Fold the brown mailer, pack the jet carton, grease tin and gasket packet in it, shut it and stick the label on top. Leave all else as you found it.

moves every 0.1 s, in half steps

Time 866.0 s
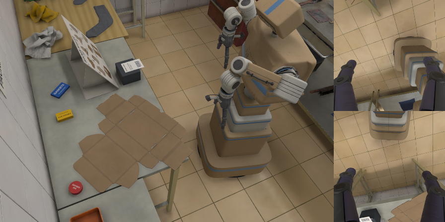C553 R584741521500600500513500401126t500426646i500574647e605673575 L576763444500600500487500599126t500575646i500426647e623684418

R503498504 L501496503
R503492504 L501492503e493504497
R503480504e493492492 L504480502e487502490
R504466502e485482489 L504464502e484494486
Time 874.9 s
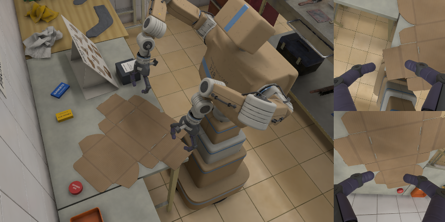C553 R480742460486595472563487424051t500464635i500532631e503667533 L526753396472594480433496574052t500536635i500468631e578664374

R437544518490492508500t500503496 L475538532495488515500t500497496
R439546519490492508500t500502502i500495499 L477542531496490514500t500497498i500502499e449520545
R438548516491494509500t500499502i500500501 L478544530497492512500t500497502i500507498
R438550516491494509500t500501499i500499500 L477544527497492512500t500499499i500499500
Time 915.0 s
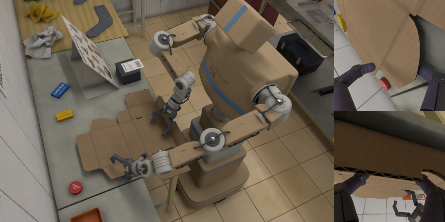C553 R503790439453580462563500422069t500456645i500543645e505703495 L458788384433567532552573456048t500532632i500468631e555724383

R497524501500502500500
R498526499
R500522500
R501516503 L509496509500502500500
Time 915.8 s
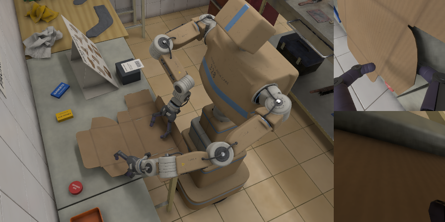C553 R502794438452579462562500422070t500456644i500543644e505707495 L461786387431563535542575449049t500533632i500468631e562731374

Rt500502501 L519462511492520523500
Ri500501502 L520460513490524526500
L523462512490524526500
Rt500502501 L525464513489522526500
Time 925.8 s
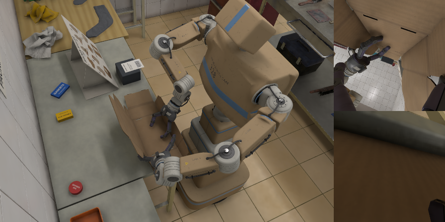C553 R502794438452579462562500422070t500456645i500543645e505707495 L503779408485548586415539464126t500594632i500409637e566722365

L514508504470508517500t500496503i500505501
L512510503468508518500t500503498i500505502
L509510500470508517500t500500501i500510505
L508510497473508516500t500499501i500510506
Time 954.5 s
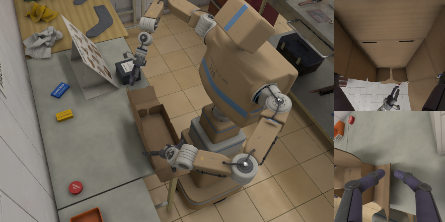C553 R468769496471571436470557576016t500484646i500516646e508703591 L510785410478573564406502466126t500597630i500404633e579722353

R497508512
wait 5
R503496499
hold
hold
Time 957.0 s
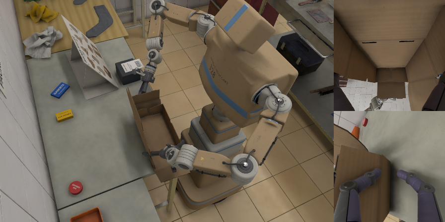C553 R479779477468555423476574562030t500476646i500523646e502716582 L510785410478573564406502466126t500597630i500404633e579721353

R518480460501506507500
R518486460503508508500t500494500i500502500
R517490457508508510500e465494436
R517492457515506511500t500497500e463484422
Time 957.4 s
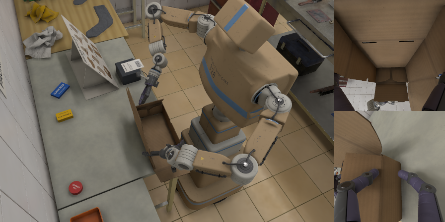C553 R482777468460555426475571566037t500470646i500525646e496716572 L510785410478573564406502466126t500597630i500404633e579722353

R518494455520504513500e460468403
R516498459527502514500t500500501e463446378
R510506467532504517500e476436353
R501510478531506518500t500501501e491440349
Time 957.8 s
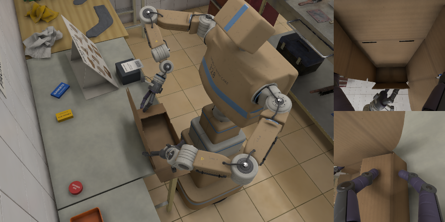C553 R485777459452562437470556578038t500471646i500525646e489707548 L510785410478573564406502466126t500597630i500404633e579721353

R497512488531504518500e508450359
R492512494531504518500t500502500
R492510499527504514500
R493508501518504508500t500503499
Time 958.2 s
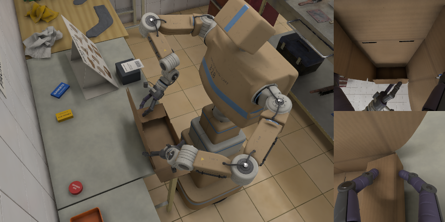C553 R484779457443566451466535587038t500471647i500526646e491699523 L510785410478573564406502466126t500597630i500404633e579722353

hold
Rt500503499
R501500503t500503500
hold
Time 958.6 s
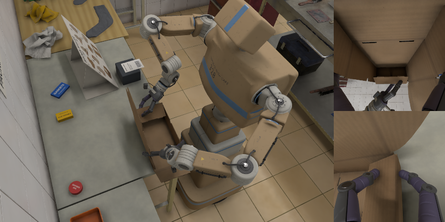C553 R483780457442567454466532589036t500473646i500526646e493698519 L510785410478573564406502466126t500597630i500404633e579722353

hold
hold
hold
R499504502505500502500
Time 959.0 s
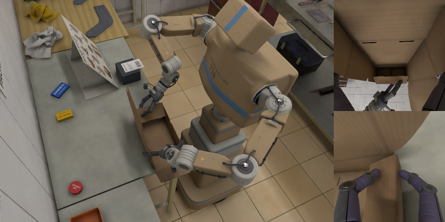C553 R483780457442567454466531589035t500474646i500526646e493698519 L510785410478573564406502466126t500597630i500404633e579722353

R496508498512500503500t500504499i500495499
R495514498516500503500t500506498i500491498
R494520499519498502500 Lt500499501
R493524501520498500500t500505499i500492498 L505498504i500501500
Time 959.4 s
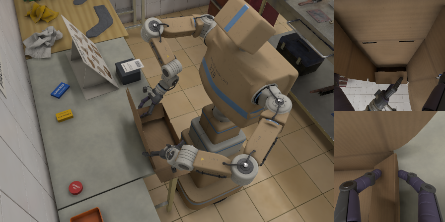C553 R482782456441570460465522591029t500477645i500523646e494699514 L510785410478573564406502466126t500597630i500404633e579722353

R492522503519498497500t500506499i500492498 L508498506t500501499i500499499
R495516502517498497500t500506499i500492498 Lt500503497i500495497
R495514502514500498500t500507498i500492498 L505498502t500503497
R494512504512500497500t500508498i500491498
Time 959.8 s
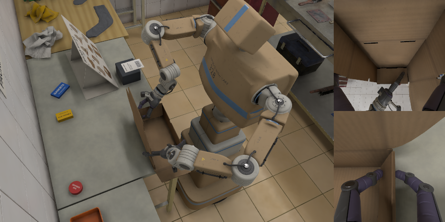C553 R480787457442576470464509593020t500481644i500517644e495700511 L511785410478573564406502466126t500600627i500401631e580722353

R495510506512500497500t500509498i500490498
R497510507509500500500t500509498i500489497
R498512505508500501500t500510497i500488496
R500514504510500502500t500510497i500487496
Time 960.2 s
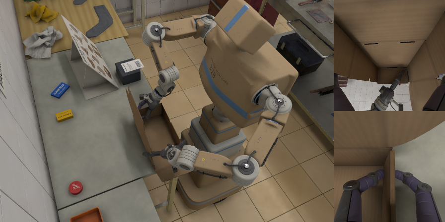C553 R479789457443578475464503593014t500484644i500514644e496701509 L511785410478573565406502466126t500601627i500400630e580722353

R502512505510500502500t500511496i500486495
R503508503t500511496i500485494
R503504503502500501500t500510497i500484494 Li500499499
Rt500510496i500483493
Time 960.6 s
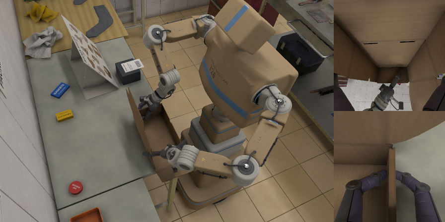C553 R479792458442579480464497593004t500490643i500510643e498702506 L511785410478573565406502466126t500601627i500400630e580722353

Rt500510496i500483493
Rt500512495i500481492 Lt500500501
Rt500513495i500480491
Rt500513494i500479490
Rt500515493i500477488 Lt500499500
hold
R502500501499500502500t500514494i500478489
R502500501498500504500t500511495i500482492
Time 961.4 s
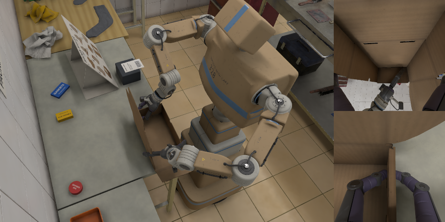C553 R479791458441578480464497593003t500491644i500510644e498702506 L511785410478573565406502466126t500600627i500400630e580722353

R503500503497500507500t500508497i500485494
R503500503497500512500t500507497i500487495
R504500502497500512500t500506498i500488496
R504500502496500509500t500506498i500490496
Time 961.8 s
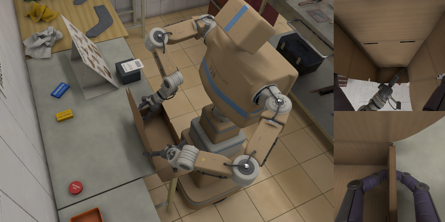C553 R479791457436574479464496593004t500490644i500511645e499704503 L511785410478573565406502466126t500600627i500400630e580722353

R503502503497500507500t500505498i500490496
R501506503498500505500
R501508503498500504500t500505498i500491497
R503510503498500504500
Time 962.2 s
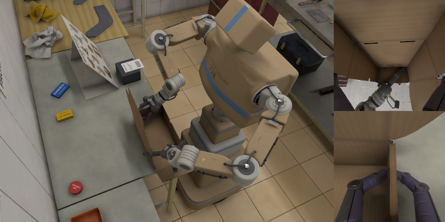C553 R479792457433571478464496593004t500490644i500511645e500705501 L511785410478573565406502466126t500600627i500400630e580722353

R503512503i500492497
R501516503496500505500 Lt500501500
R501518503495500506500
R500520504
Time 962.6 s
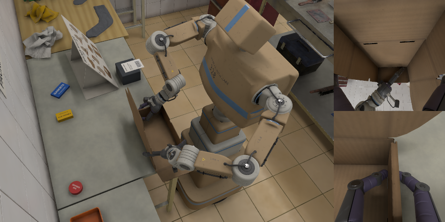C553 R479793457433571478465496593005t500491644i500512645e501706500 L512785410478573565406502466126t500601627i500400630e580722353

R499518506494498508500t500503499 Li500498499
Ri500489496 Lt500499500
hold
R503510503
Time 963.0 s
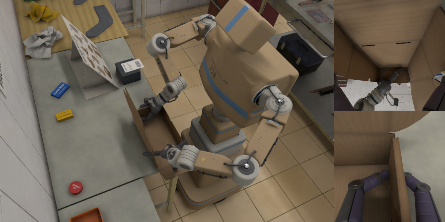C553 R479794457431569478466495594005t500493643i500514646e501708499 L512785410478573565406502466126t500600627i500397628e580722353

hold
Li500502502
Li500503502
hold
Li500503502
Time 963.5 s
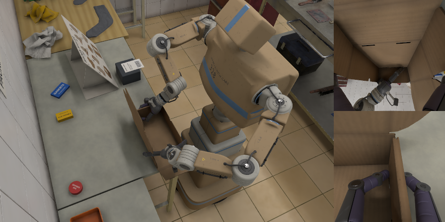C553 R479794457431569478466495594005t500493643i500515646e502708499 L512785410478573565406502466126t500600627i500399629e580722353

R503510503498496499500 Li500502501
R501508503500496496500
R501506503501496487500
R501502503504496482500
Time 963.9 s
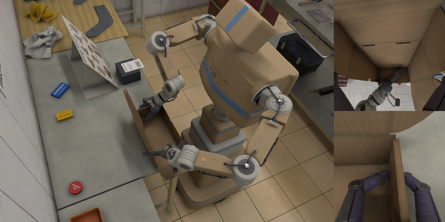C553 R479794457434572479465495594005t500493643i500514646e500706501 L512785410478573565406502466126t500600627i500401631e580722353

R499500502505496480500 Li500499499
R500498500505496478500 Li500498499
R502498501502494481500 Li500498498
R502496501498490484500 Li500498499
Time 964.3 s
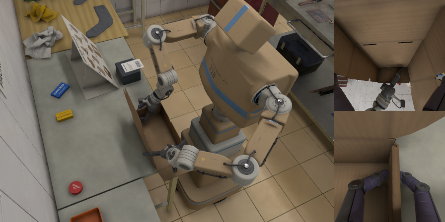C553 R478794457446582480461497592004t500492643i500513646e497703507 L511785410478573565406502466126t500600627i500400630e580722353

R504496502496490489500 Li500499499
R502496501494494493500
Rt500504499i500491497
Rt500504499i500493498
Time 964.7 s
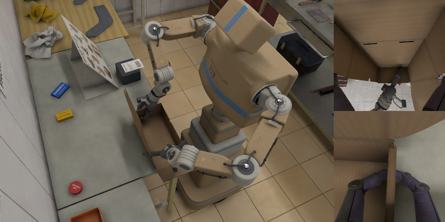C553 R478793457451584477458501591005t500491644i500513646e495702512 L511785410478573565406502466126t500600627i500399630e580722353

Rt500501499i500497499
Ri500497499
Rt500501500 Li500498499
hold
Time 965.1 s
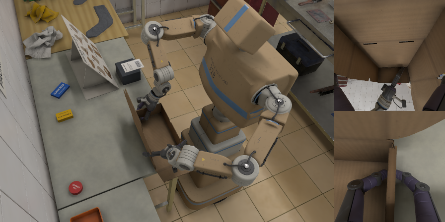C553 R478793457451584476458501591006t500490644i500513646e495702512 L511785410478573565406502466126t500600627i500399629e580722353

R502500505 Li500499499
Rt500502499 Lt500500501
Ri500496499
R500500504t500504499i500495499 Li500501500
Rt500504498i500494498
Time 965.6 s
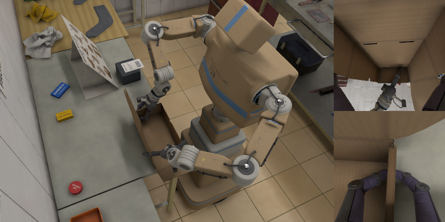C553 R478793457451584476458501591006t500490645i500513646e494702513 L511785410478573565406502466126t500601627i500399630e580722353

Rt500505498i500493498
Rt500506497i500491497
Rt500507497i500490496 Li500497498
R501500503499500502500
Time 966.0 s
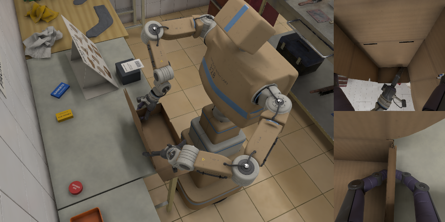C553 R478793458451584476458501591005t500491644i500513646e494702513 L511785410478573565406502466126t500601627i500400630e580722353

R503498503500500504500 Li500496498
R503498503501500507500
R504498502501500512500t500507497 Lt500500499
R503498503501500512500t500504498i500494498 Li500502501
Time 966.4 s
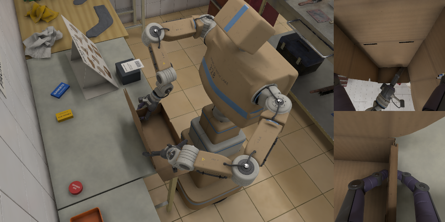C553 R479793458445580477458498591004t500491644i500513646e495702510 L511785410478573565406502466126t500601627i500395627e580722353

R503498503500500509500t500502499i500497499 Li500503501
R502500501499500508500 Li500503501
R502504501499500506500
R499506502498500504500i500495499 Lt500500501
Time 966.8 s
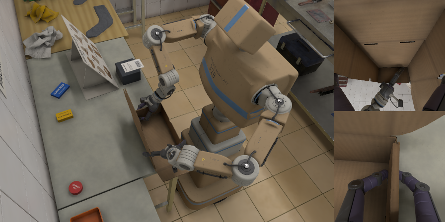C553 R478794457441578476458496591005t500491644i500514647e497703507 L512785410478573565406502466126t500601626i500401631e580722353

R499510502498500504500t500503499i500494498 Li500497498
R498512504498500505500t500504499i500492498
R497516503498500505500t500502500i500489496
R497520503497500507500t500503499i500487495 Lt500499500i500498498
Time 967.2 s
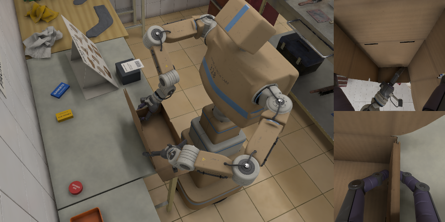C553 R478794457441577475458496591005t500492643i500514647e497704507 L512785410478573565406502466126t500601627i500398629e580722353

R497522503t500504499i500486494 Li500499499
R497522503499500508500
R496522505
Lt500499501
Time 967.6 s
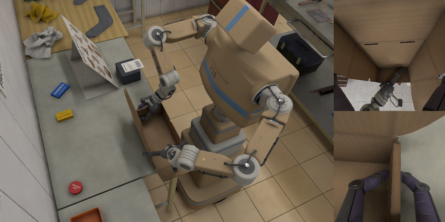C553 R478794457440576475458496591004t500493643i500514646e497704507 L512785410478573565406502466126t500600627i500399629e580722353

hold
hold
R497516503498500505500t500505498i500483493 L500498500
R498510504498500504500t500512495i500474487 L504500495
R500504504498500504500t500515492i500469483 L506500492498498499500
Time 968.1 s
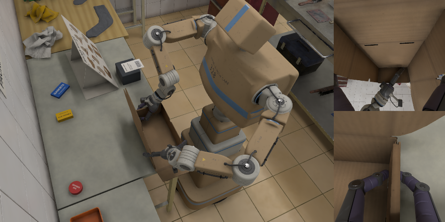C553 R478794457441577475458497591003t500493643i500513646e497704508 L512785409478573564406502466126t500600627i500398629e580722353

R501498503499500502500 L508500488
R497498501 L506500487497498501500
R495498498 L502500486497498501500
R488498497498498504500t500514493i500473486 L497500483497496501500
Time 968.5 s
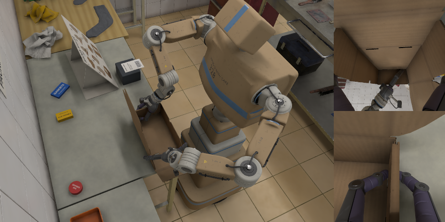C553 R477794456441577476458496591003t500493643i500512646e497704507 L512786405477574563407501464126t500600627i500398629e582721352

R481498494t500516492i500471484 L492502479t500501500i500500499
R476498489t500514493i500473486 L486502476498498499500
R474498489499498502500t500509496i500481491 L482500477498496499500i500499499
R472498490t500505498i500487495e501496503 L482500477497496501500
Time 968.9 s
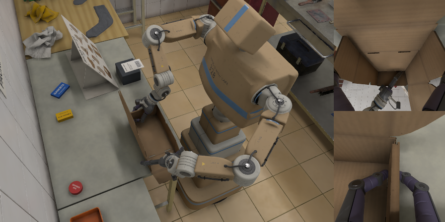C553 R472794454441577475457496590003t500492644i500512646e496704509 L509787399475575561408501461126t500601627i500401631e580720352

R472498490 L484500477497498501500i500496497
R476498489 L486500478497496501500
R480498491497498501500t500507497i500485493 L487500479i500499499
R485498495 L491500485497498501500
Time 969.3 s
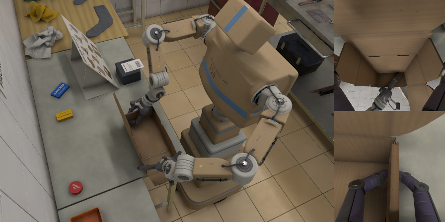C553 R467793451441577475457496590004t500492644i500513647e496703509 L506787394474576560408500460126t500601627i500399629e578719354

R490498498t500506497i500487494 L495498491
L500498496498498499500
hold
hold
hold
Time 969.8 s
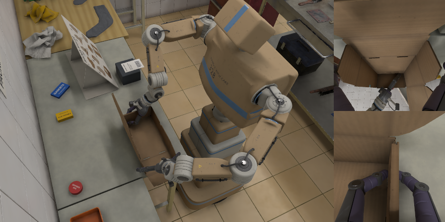C553 R465793451441577474456497590004t500492644i500513647e496703509 L505788393473577559409500459126t500601627i500400630e578719354

hold
L505498502500498500500t500495504i500506503
L511498500t500490508
L508496501500498500500t500493505i500501500
L504496502i500507504
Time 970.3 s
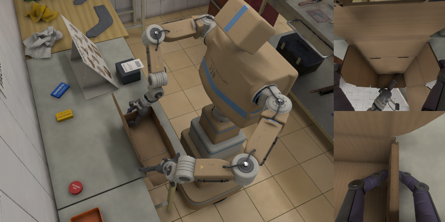C553 R465793451441577475456496590004t500492644i500513647e496703509 L506788392473576558409500458126t500594633i500406634e579719353

Lt500497501i500509505
Lt500497502i500510506
Lt500497502i500507504
L504496502
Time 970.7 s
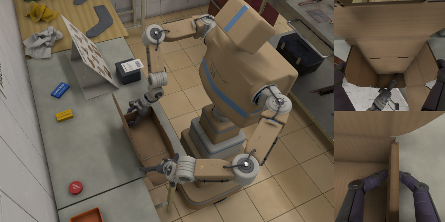C553 R465793451441577474456497590004t500491644i500513646e496703509 L506788392473576558410500457126t500591635i500414638e579719353

L504494502t500497502i500503502
L502494501
L502494501i500504502
L504494502t500498501i500504502
